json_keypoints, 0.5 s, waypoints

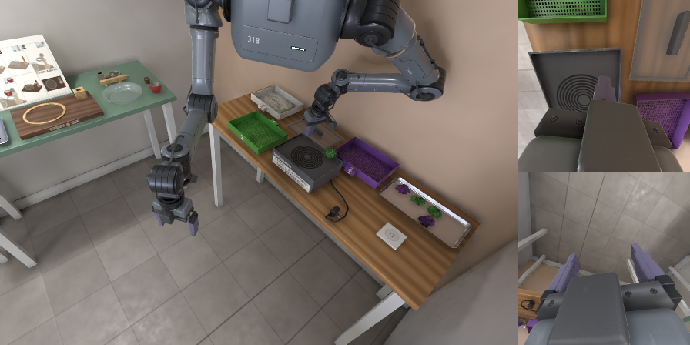R 516 -147 160, 0 0 -100, 0 -100 0, 94. L -112 143 139, -11 -15 -98, -69 72 -4, 0. Base. Camera 882 163 876, -67 -15 -73, -29 95 7
{"right": {"points": [516.0, -147.5, 279.6, 516.0, -90.5, 159.6, 516.0, -204.5, 159.6]}, "left": {"points": [-98.9, 161.2, 257.2, -118.8, 150.0, 138.9, -104.9, 135.6, 139.6]}, "base": [0.0, 0.0, 0.000]}

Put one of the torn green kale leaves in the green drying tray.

{"right": {"points": [516.0, -147.2, 279.5, 516.0, -90.2, 159.5, 516.0, -204.2, 159.5]}, "left": {"points": [-94.9, 175.0, 257.5, -128.3, 172.6, 138.8, -80.8, 141.7, 139.6]}, "base": [-0.2, 0.3, -0.001]}
